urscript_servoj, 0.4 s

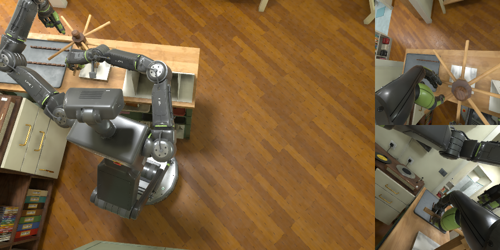R joints 107 -20 -98 73 -41 24 141, 289 366 1076, -5 40 -91, -27 88 40, 8, tips 15 34 125, 24 57 126, 6 57 125, -10 42 59, -22 41 53. L joints 132 67 -106 79 93 -115 67, 415 463 1164, -29 -40 -87, -44 -75 49, 24, tips 15 -27 124, 24 -66 126, 6 -66 125, -10 -40 66, -21 -39 60. Torso joints 412. Base. Camera -129 -365 2169, 29 9 -95, 35 -94 2
servoj([1.8613, -0.3421, -1.7181, 1.2728, -0.7094, 0.4240, 2.4666]) # right
rq_move(235) # right
set_thumb([0.015, 0.034, 0.125]) # right
set_index([0.024, 0.057, 0.126]) # right
set_middle([0.006, 0.057, 0.125]) # right
set_ring([-0.010, 0.042, 0.059]) # right
set_little([-0.022, 0.041, 0.053]) # right
servoj([2.2995, 1.1727, -1.8491, 1.3838, 1.6207, -2.0008, 1.1607]) # left
rq_move(192) # left
set_thumb([0.015, -0.027, 0.124]) # left
set_index([0.024, -0.066, 0.126]) # left
set_middle([0.006, -0.066, 0.125]) # left
set_ring([-0.010, -0.040, 0.066]) # left
set_little([-0.021, -0.039, 0.060]) # left
set_torso([0.412])
set_base([0.000, 0.000, 0.0000])

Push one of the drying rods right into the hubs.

servoj([1.8785, -0.3547, -1.7232, 1.2576, -0.6945, 0.4251, 2.5002]) # right
rq_move(255) # right
set_thumb([0.016, 0.044, 0.122]) # right
set_index([0.023, 0.052, 0.124]) # right
set_middle([0.006, 0.054, 0.123]) # right
set_ring([-0.010, 0.042, 0.058]) # right
set_little([-0.021, 0.041, 0.052]) # right
set_thumb([0.015, -0.028, 0.124]) # left
set_base([0.000, 0.000, -0.0002])
